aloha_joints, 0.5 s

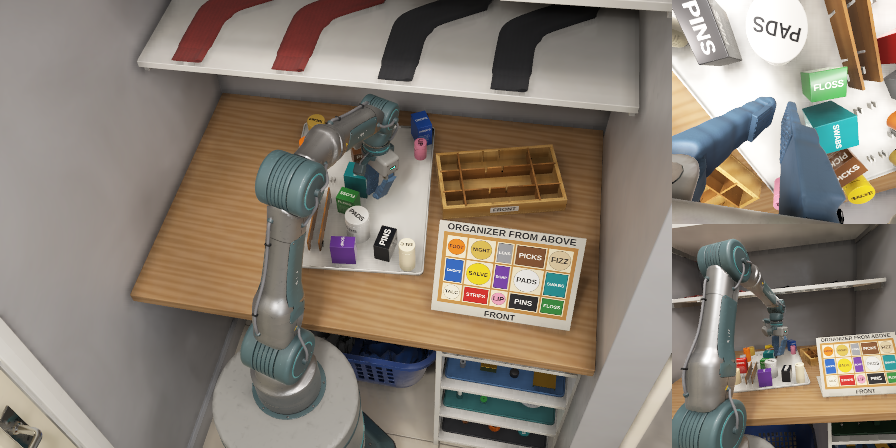R joints 11 17 100 4 67 22, 515 -81 87, -7 7 -100, 56 83 2, 12. Torso joints 12. Base. Camera -626 -467 1526, 56 25 -79, 29 -95 -9
[0.194, 0.301, 1.751, 0.062, 1.169, 0.376, 0.13, 0.012, 0.000, 0.000, 0.000]

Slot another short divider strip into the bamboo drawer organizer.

[-0.057, 0.131, 1.984, 0.006, 1.038, -0.007, 0.13, 0.012, 0.000, 0.000, 0.000]
